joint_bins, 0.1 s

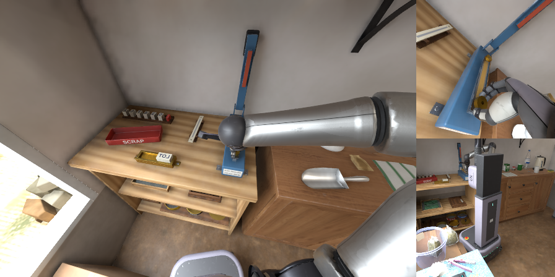R joints 158 36 38 130 -86 -73 111, 422 -143 900, -1 0 -100, 78 -62 -1, 21, tips 12 23 104, 20 57 105, 5 57 105, -8 35 48. Torso joints 608. Base. Head -7 46. Camera 130 -11 1282, 69 -8 -72, -12 -99 0

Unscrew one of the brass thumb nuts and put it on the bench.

124 142 133 130 122 131 105 20 128 128 128 128 128 128 128 128 128 128 129 127 128 128 128 128 128 128
